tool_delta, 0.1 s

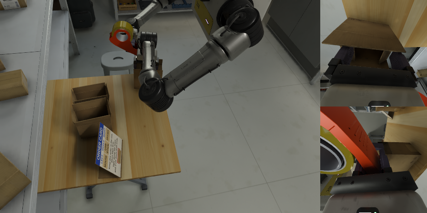R -98 803 978, 2 3 -100, -23 97 2, 30. L -12 839 870, -5 100 0, -100 -5 -1, 94. Base. Camera 1079, 6 80 60, 100 -7 0

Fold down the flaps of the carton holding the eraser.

R501500518500500500470 L501499516500500500500 B500500500
